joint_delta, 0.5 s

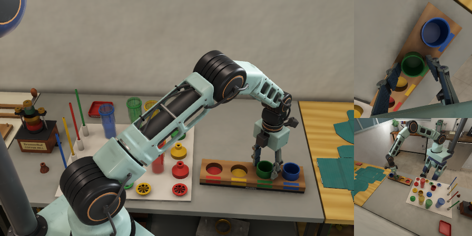R joints 15 61 10 74 -12 46 8, 628 -93 62, 0 0 -100, -18 -98 0, 67. Torso joints 424. Base. Camera -258 -501 1058, 57 52 -64, 65 -76 -3

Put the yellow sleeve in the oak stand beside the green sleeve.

R465402500558518541551500
